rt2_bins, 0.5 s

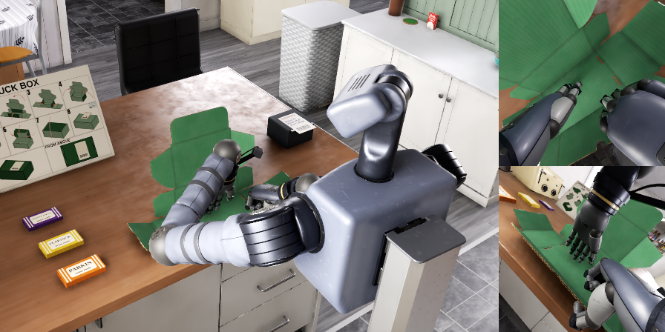R 470 -16 979, 20 16 -97, 91 35 24, 10, tips 17 18 107, 21 42 63, 6 44 74, -10 40 66, -21 39 59. L 482 49 988, -51 -2 -86, -86 -3 51, 29, tips 55 -104 74, 27 -143 96, 4 -153 103, -18 -145 97, -40 -123 85. Base. Camera -671 803 2129, 67 -47 -57, -54 -84 6

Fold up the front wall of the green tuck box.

0 160 129 143 147 135 128 233 128 128 128 128 128 128 128 128 128 128 128 128 128 128 128 128 128 128 128 128 128 220 128 128 128 128 128 128 128 129 127 128 128 128 128 128 128 128 128 128
